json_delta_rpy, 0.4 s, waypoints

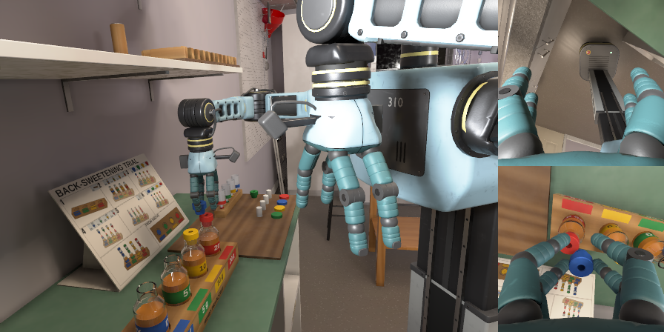R 437 -246 207, -1 -1 -100, 28 96 -1, 23, tips 19 -20 131, 19 19 131, -19 21 131, -19 -22 131. L 331 200 331, 0 0 -100, 0 -100 0, 112, tips 19 66 131, 19 -66 131, -19 -66 131, -19 66 131. Base. Camera 517 514 485, -24 -94 -25, -96 26 -6

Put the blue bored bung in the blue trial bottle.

{"right": {"position": {"x": 59.6, "y": 110.3, "z": -2.0}, "rotation": {"roll": 0.2, "pitch": -0.5, "yaw": 3.7}, "thumb": {"thumb_x": 0.0, "thumb_y": -0.2, "thumb_z": 0.1}, "index": {"index_x": 0.0, "index_y": 0.7, "index_z": 0.1}, "middle": {"middle_x": 0.0, "middle_y": -14.8, "middle_z": -5.0}, "ring": {"ring_x": 0.0, "ring_y": 16.1, "ring_z": -4.8}}, "left": {"position": {"x": 0.0, "y": 0.5, "z": -0.2}, "rotation": {"roll": -0.1, "pitch": 0.0, "yaw": 0.0}}}
